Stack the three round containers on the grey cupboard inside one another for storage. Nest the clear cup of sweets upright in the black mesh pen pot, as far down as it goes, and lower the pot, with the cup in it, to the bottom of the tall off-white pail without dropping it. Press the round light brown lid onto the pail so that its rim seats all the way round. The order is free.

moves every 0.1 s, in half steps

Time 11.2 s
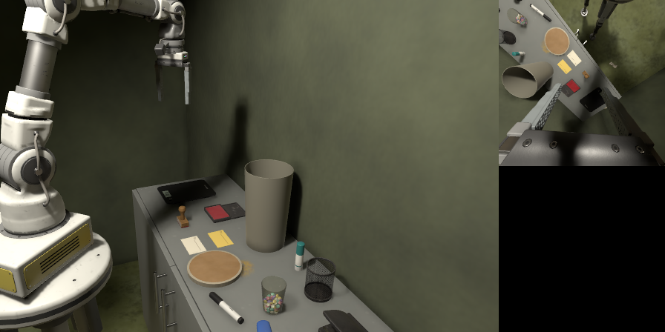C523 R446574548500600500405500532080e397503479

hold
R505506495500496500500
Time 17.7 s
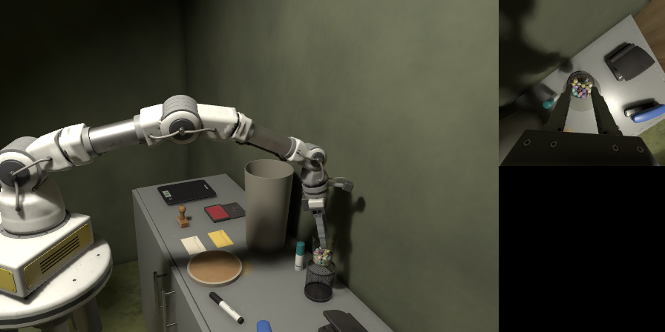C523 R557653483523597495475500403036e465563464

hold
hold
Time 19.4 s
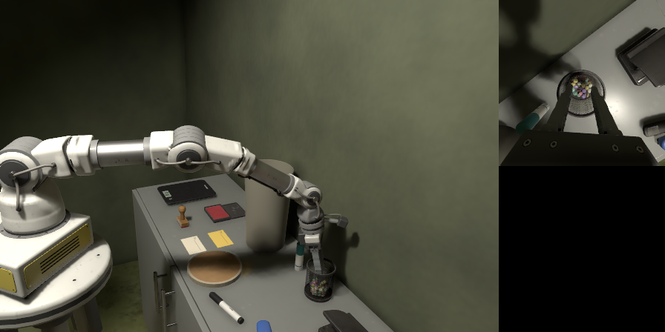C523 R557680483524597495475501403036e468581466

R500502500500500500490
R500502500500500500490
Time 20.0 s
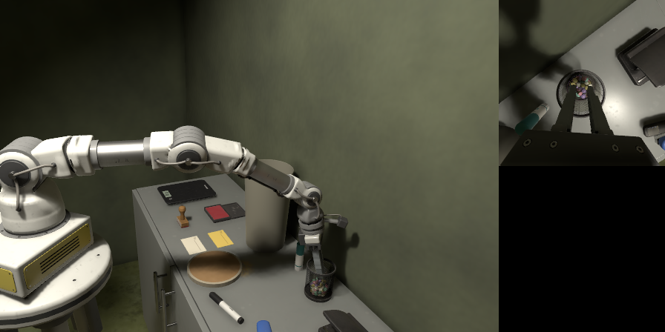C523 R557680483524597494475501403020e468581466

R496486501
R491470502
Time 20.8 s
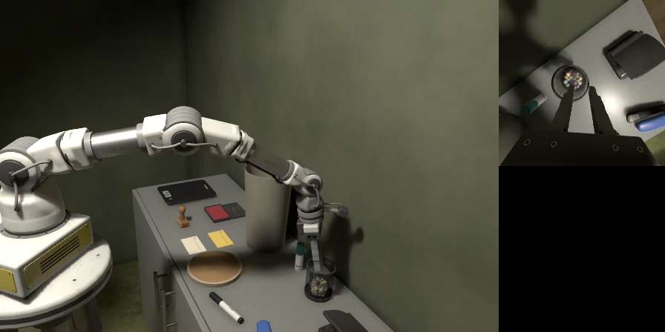C523 R554669477520598495476500403027e466568461

R497498487
hold
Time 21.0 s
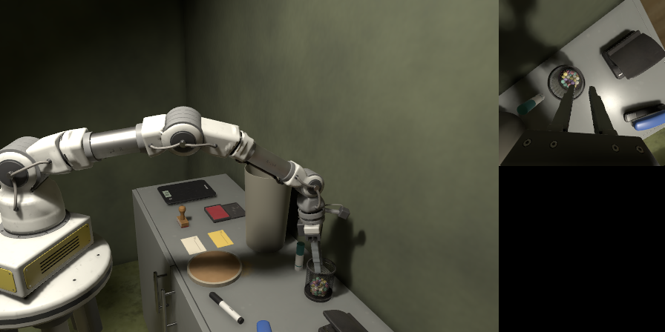C523 R553668475520598495476500403027e466568460

hold
R500498500
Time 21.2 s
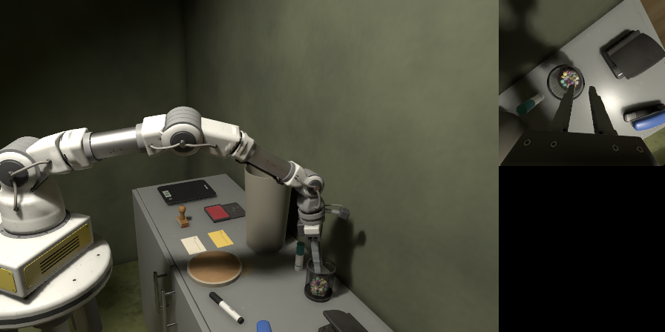C523 R553668475519598495476500403027e466568460

hold
R501504498
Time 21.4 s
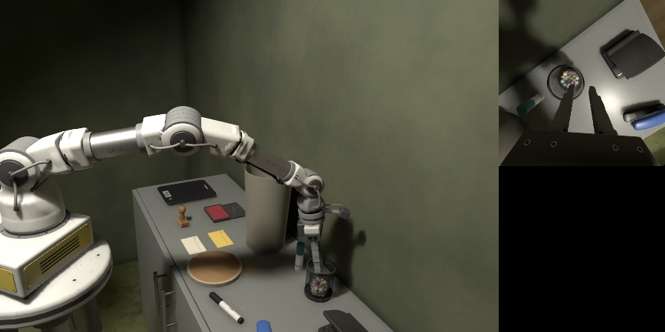C523 R553668475519598495476500403027e466568460

R502512499
R504526499
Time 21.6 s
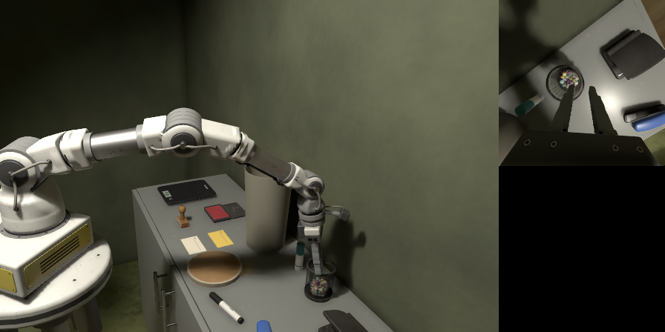C523 R553669475519598495476500403027e467569460

R509540498
R507544498
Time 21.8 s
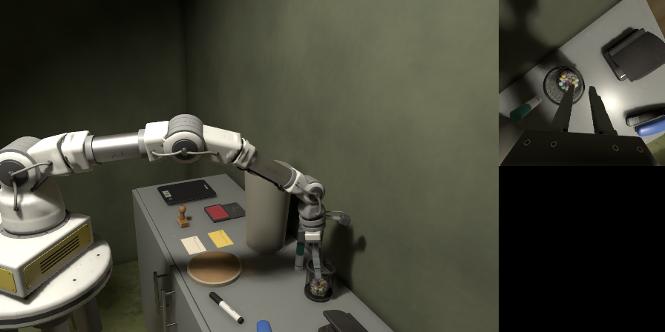C523 R554673475519598495476500403027e467573460

R507534498
R504518499500500500480
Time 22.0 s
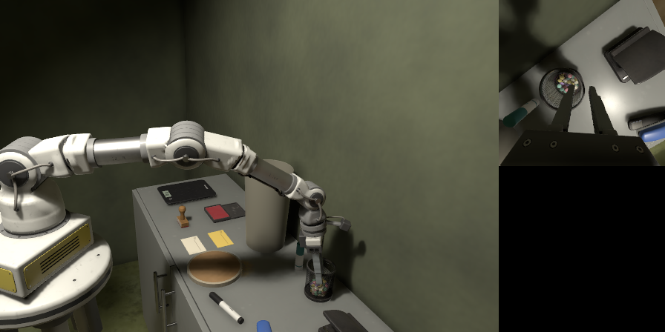C523 R555677474519598495476500403027e468576460

R502510501
R502504501
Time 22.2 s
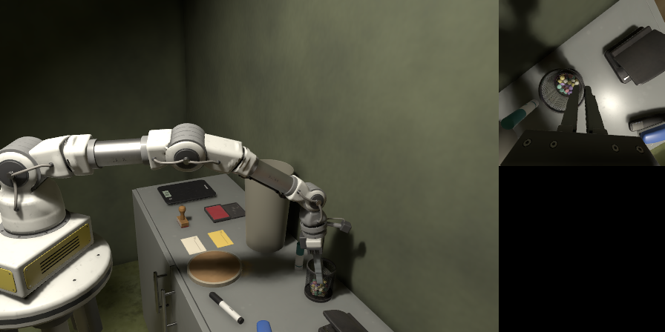C523 R555678474519598495476500403009e468578460

hold
hold
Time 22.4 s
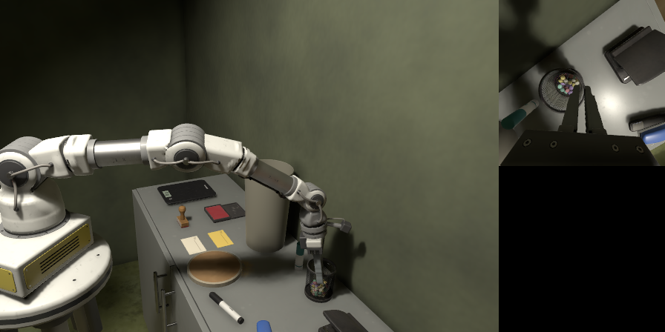C523 R555678474519598495476500403009e468578460

hold
hold
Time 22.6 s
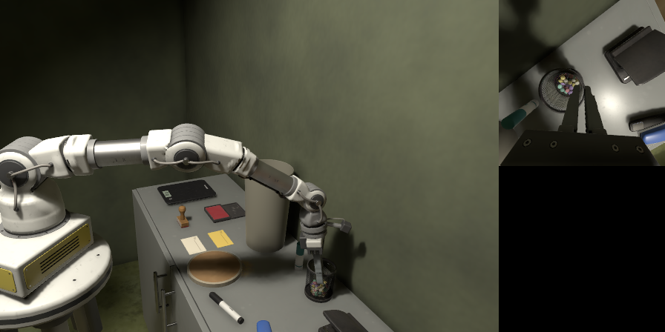C523 R555678474519598495476500403009e468578460

R498488499
R496470499
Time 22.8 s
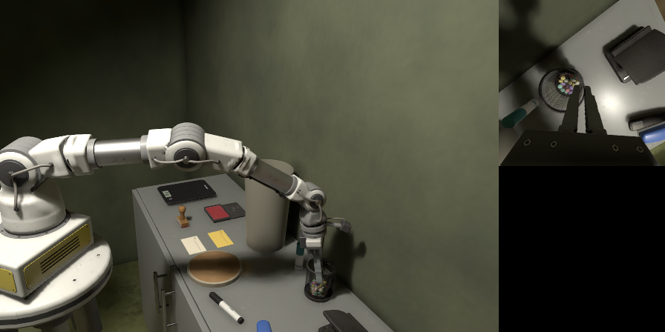C523 R555677474519598495476500403009e468577460

R494434498
R490404499
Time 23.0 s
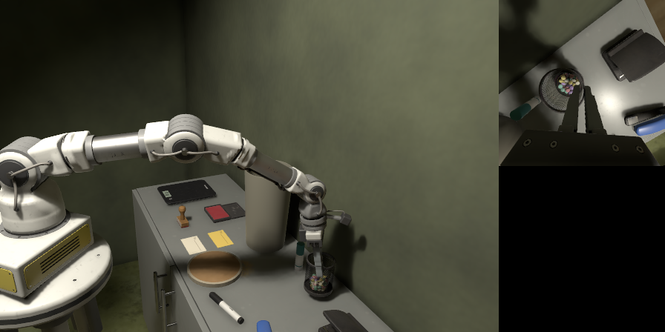C523 R554669474519598495476500403009e467572460

R486384506500498500500
R481380517500496500500
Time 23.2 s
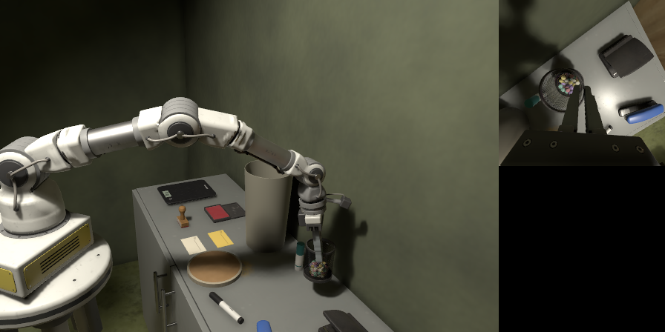C523 R552657475519598495477499403009e465563459

R478386535500492500500
R473392553498488499500
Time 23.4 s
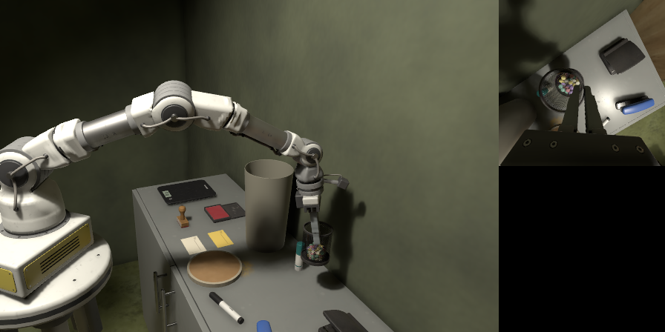C523 R550646479520598495480499402009e462554459

R471400567498486499500
R470400579498484499500
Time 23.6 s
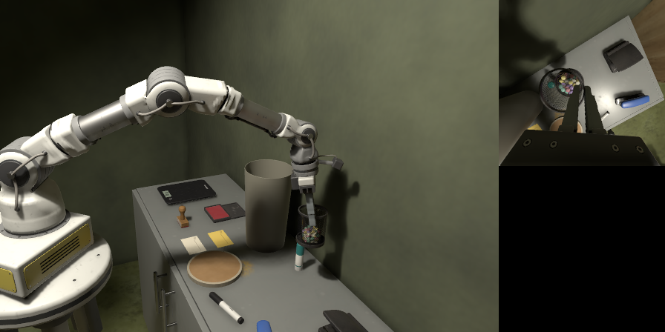C523 R547636486520598495485498401009e459547462

R469402583498482499500
R469404583498482499500
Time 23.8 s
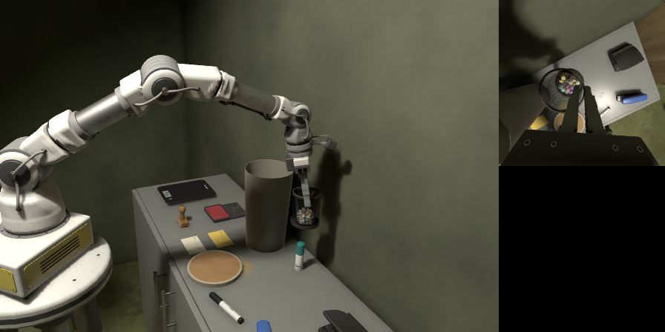C523 R543626494521598496492497400009e455542465

R469402583498482499500
R469404583496482499500
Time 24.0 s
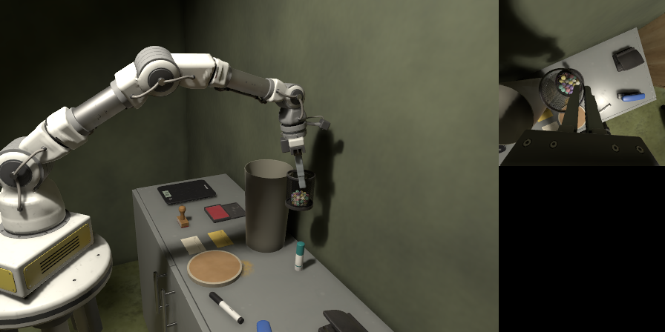C523 R540616503521598496498497400009e452537468

R469406583496482499500
R469412583498482499500
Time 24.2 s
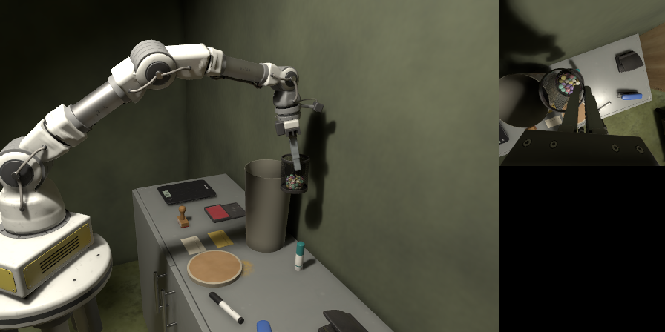C523 R537607511522598496504495400009e449535472

R467426586498482499500
R464448590498484499500
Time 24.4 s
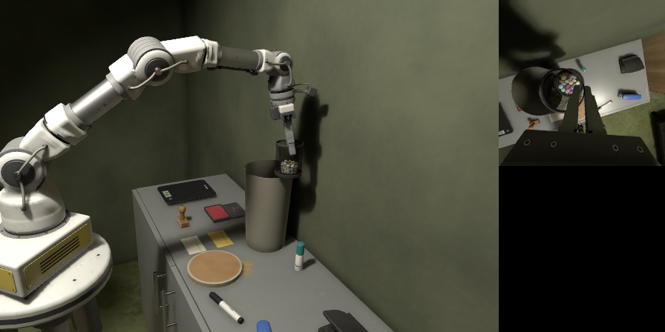C523 R533600520522597497511494401009e447534476

R463480594498484499500
R463502594498484499500
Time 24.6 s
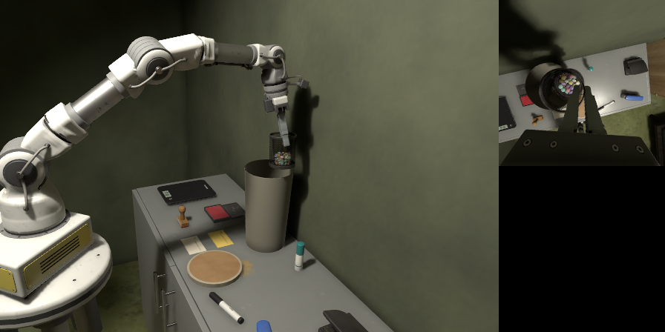C523 R529598529522597497516493402009e446534481

R467516582498486499500
R470518570498490499500
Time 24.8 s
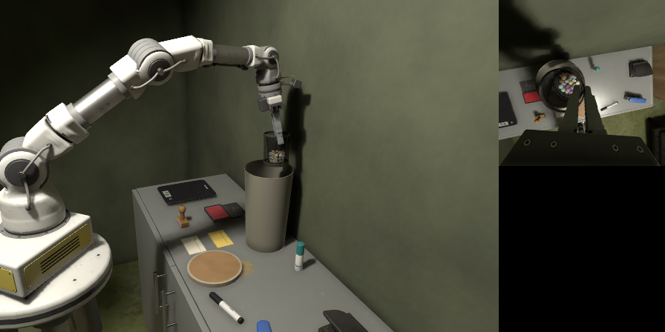C523 R526600537523597497521492403009e445535485

R478514550500494500500
R487510530500496500500
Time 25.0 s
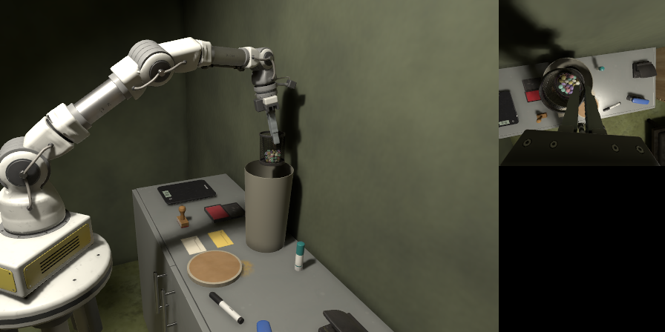C523 R524602542523597497523492403009e444536488

R494502513
hold
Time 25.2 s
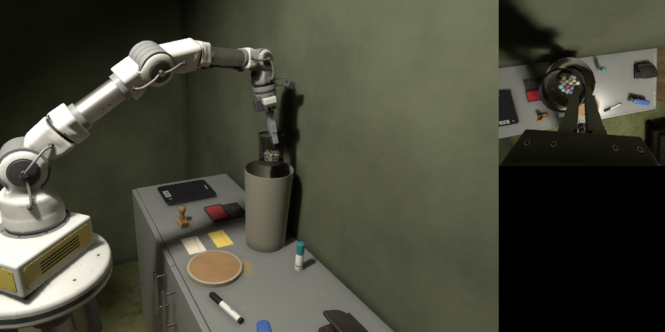C523 R523602543523597497523492403009e444537489

R500498500
hold
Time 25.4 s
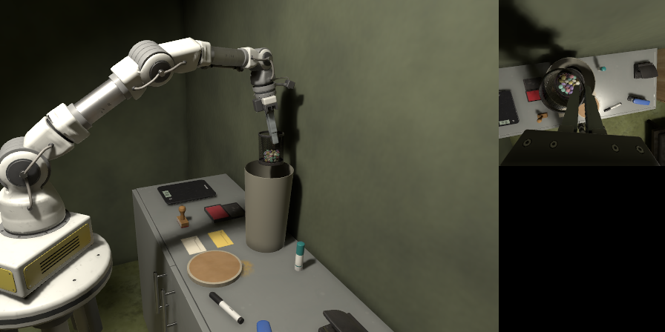C523 R523602543523597497523492403009e444537489

hold
hold
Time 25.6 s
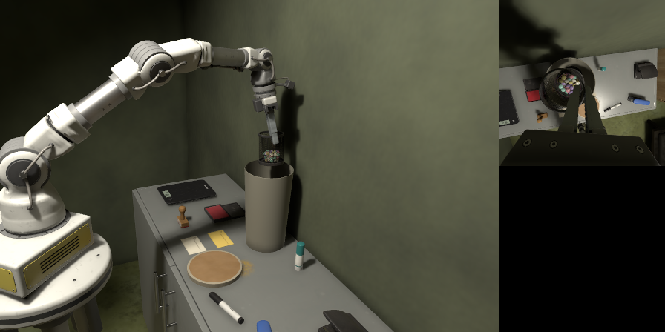C523 R523602543523597497523492403009e444537489

R500510500
R500526500
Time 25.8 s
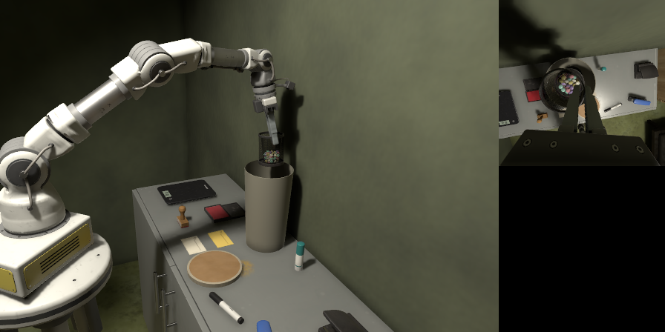C523 R523603543523597497523492403009e444537489

R499552502
R499572502502500501500
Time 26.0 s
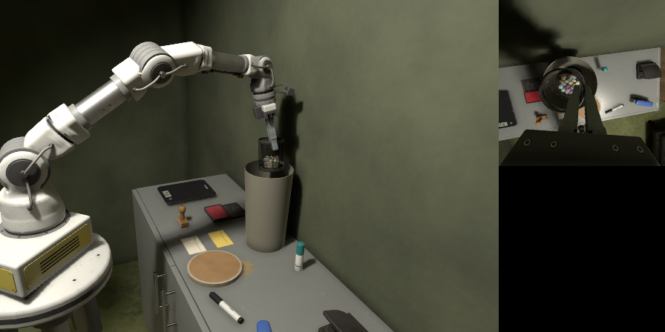C523 R523609544523597497523492403009e445538489

R499590502
R501598502502500501500
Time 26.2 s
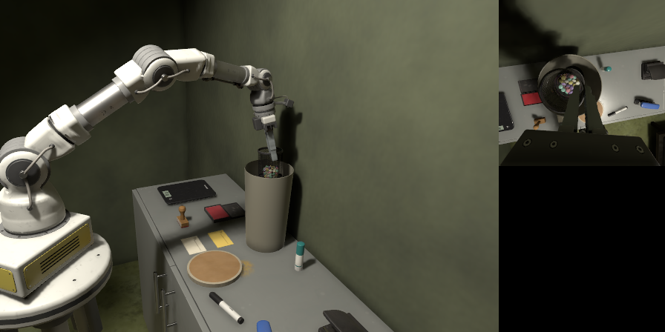C523 R523619544523597498523492403009e446539489

R499602504
R499600504502500501500
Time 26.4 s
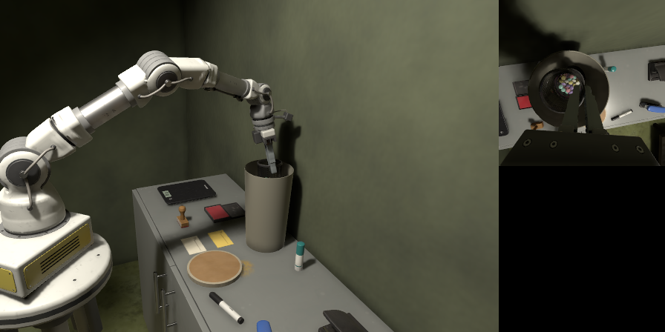C523 R523627544523597498523493403009e448543490

R499594504
R497594503501500502500
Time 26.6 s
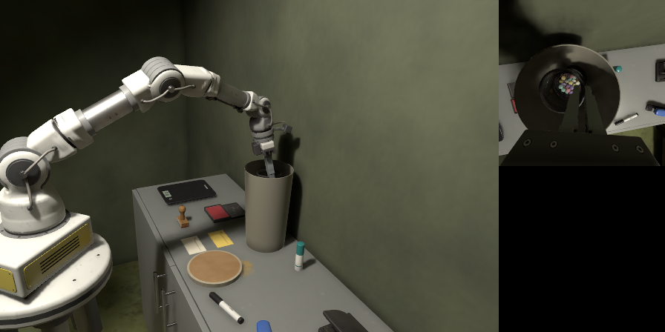C523 R523637544522597499523493403009e449546491

R497592503
R499588504501500502500
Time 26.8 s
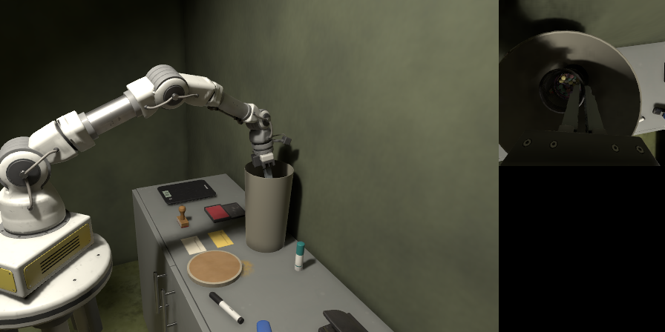C523 R523649545521598499523494403009e451551492

R499580504504500501500
R498576506
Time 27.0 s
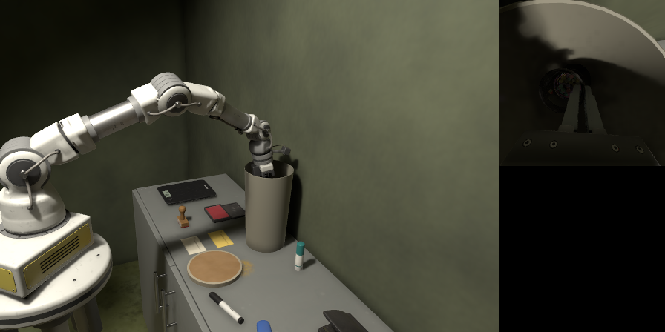C523 R523657545521598500523495403009e453556494

R499570504504500501500
R499568504
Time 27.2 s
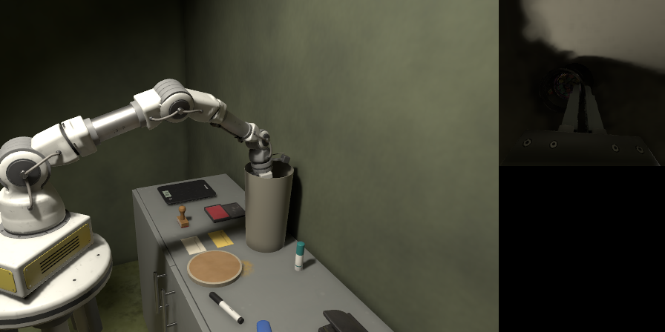C523 R523663546521598501523496403009e454560494

R498562501501500502500
R497552503
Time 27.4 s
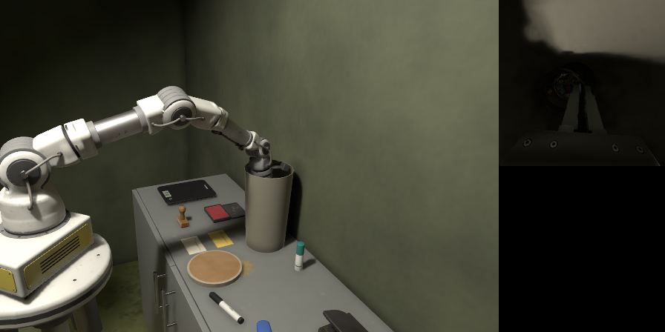C523 R523671546520598501523496403009e455564495

R499540502502498501500
R499530502
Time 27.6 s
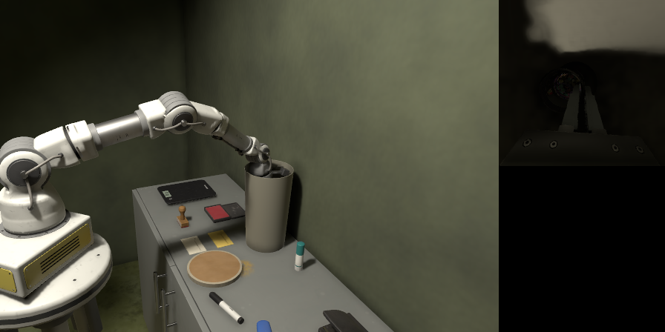C523 R523674546520598501524497403009e456568496

R500518500502500501500
R499510502502500501513
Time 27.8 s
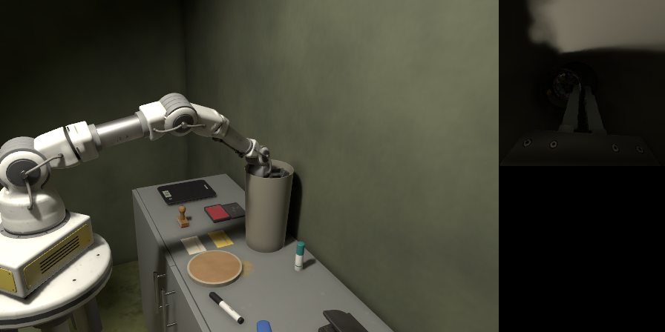C523 R523676546520598502524498403009e456569496

hold
hold
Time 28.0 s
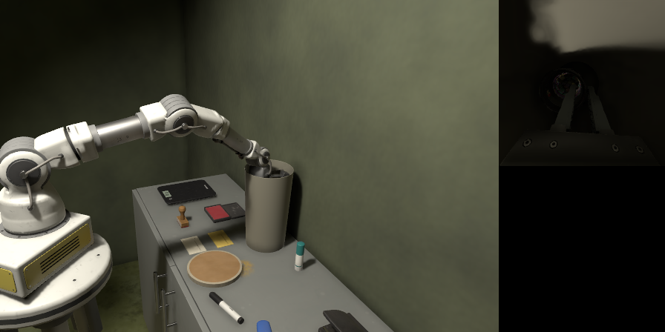C523 R523677546519598503524498403022e457569495

hold
hold
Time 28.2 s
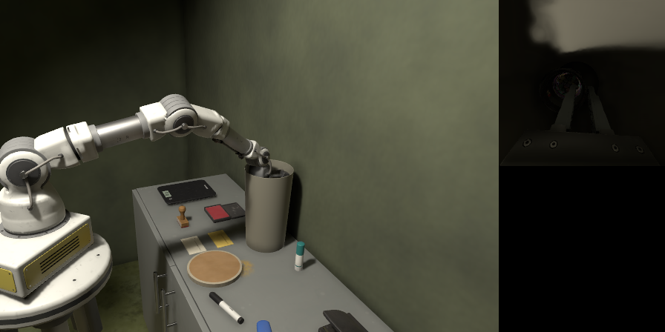C523 R523677546519598503524498403022e457569496

hold
R501488498
